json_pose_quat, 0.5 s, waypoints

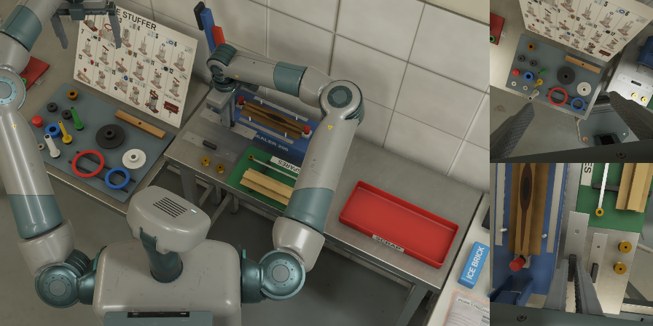R 632 -112 909, -1 0 -100, -87 50 0, 11. L 681 231 1192, 0 0 -100, 0 -100 0, 128. Base. Camera -488 -181 2447, 53 1 -85, 0 -100 -2
{"right": {"position": [0.632, -0.112, 0.909], "rotation": [0.004, 0.501, -0.866, 0.001], "gripper": 0.011}, "left": {"position": [0.681, 0.231, 1.192], "rotation": [0.001, -1.000, -0.001, 0.001], "gripper": 0.128}, "base": [0.000, 0.000, 0.000]}

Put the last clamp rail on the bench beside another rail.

{"right": {"position": [0.640, -0.080, 0.841], "rotation": [-0.002, 0.501, -0.865, 0.001], "gripper": 0.000}, "left": {"position": [0.681, 0.232, 1.192]}}
